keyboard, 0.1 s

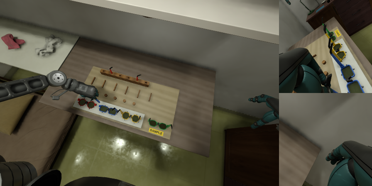R 477 480 99, 0 100 0, 30 0 96, 96, tips 15 -12 123, 21 106 124, 4 106 125, -13 107 122. L -272 661 224, 5 100 1, -99 5 14, 0, tips 15 -37 125, 17 -52 126, 7 -44 65, -10 -42 57. Base. Head 17 69. Camera 821, 0 93 36, 100 0 0

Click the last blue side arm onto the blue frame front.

L> s1
